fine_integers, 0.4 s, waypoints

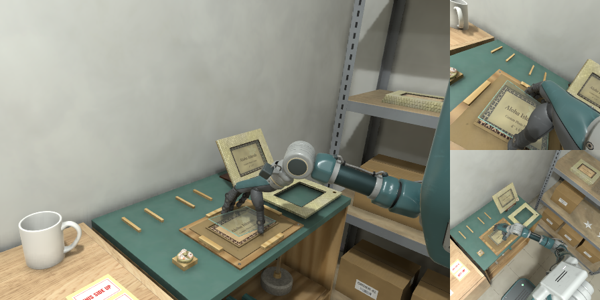R 532 -170 810, 4 20 -98, 100 2 4, 96, tips 15 -14 122, 21 101 125, 4 100 125, -13 105 122, -28 94 108. Base. Camera 55 446 1273, 63 -70 -34, -73 -68 5
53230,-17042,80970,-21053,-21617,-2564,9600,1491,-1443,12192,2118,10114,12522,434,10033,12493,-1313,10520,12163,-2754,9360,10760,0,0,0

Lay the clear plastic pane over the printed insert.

53190,-17261,80454,-21056,-21614,-2574,8574,1494,-1261,12277,2116,9867,12490,435,9920,12504,-1317,10501,12167,-2775,9495,10702,-1,1,0
